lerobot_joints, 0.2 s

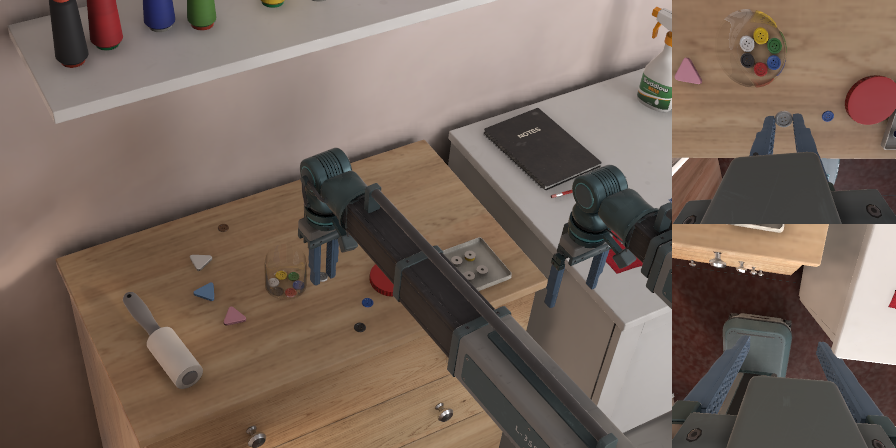R joints -3 2 25 0 -90 0, 479 -149 950, 0 1 -100, 4 -100 -1, 80. L joints 4 125 125 0 -90 1, 701 219 950, 1 0 -100, 10 -100 0, 21. Torso joints 699. Camera -419 817 2321, 62 -35 -70, -46 -89 3
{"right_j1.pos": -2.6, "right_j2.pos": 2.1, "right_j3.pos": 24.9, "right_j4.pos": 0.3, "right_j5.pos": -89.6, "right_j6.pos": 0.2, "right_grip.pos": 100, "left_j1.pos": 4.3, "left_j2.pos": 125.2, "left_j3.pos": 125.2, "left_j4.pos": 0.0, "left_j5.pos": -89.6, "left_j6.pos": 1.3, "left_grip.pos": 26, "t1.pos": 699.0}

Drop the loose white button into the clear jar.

{"right_j1.pos": -2.6, "right_j2.pos": 2.1, "right_j3.pos": 24.9, "right_j4.pos": 0.3, "right_j5.pos": -89.6, "right_j6.pos": 0.2, "right_grip.pos": 100, "left_j1.pos": 5.4, "left_j2.pos": 142.3, "left_j3.pos": 142.3, "left_j4.pos": 0.0, "left_j5.pos": -89.5, "left_j6.pos": 0.2, "left_grip.pos": 0, "t1.pos": 699.0}
